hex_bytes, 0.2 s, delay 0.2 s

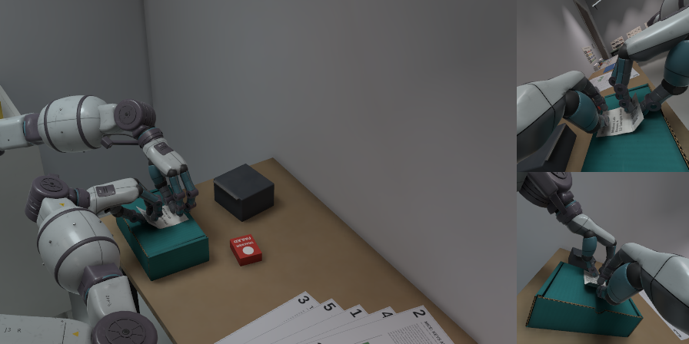R -266 1131 1380, 44 85 28, 84 -50 21, 5, tips 22 48 152, 30 69 154, 6 76 153. L -194 1136 1418, 20 91 -35, -68 39 62, 9, tips 23 -46 152, 30 -75 155, 6 -76 154. Base. Camera 1235, 0 59 81, 100 0 0

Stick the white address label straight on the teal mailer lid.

8007D37EF9487967D6F388008008008008008008007F0800800800800800800800CA47F2817802800800800800800800800800800
